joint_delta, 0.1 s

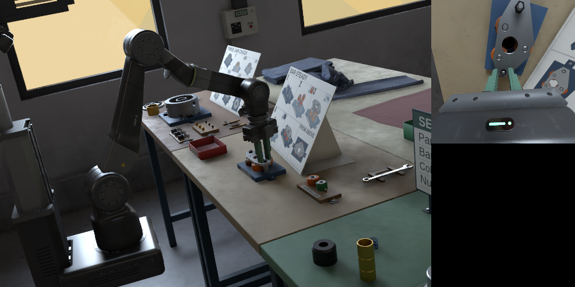R joints -10 34 81 0 64 -103, 569 25 68, 0 0 -100, 92 39 0, 22. Torso joints 411. Base. Camera 116 -1507 697, 18 93 -33, 95 -25 -17

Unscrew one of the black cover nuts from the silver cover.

R501500500501500769500 B500500500
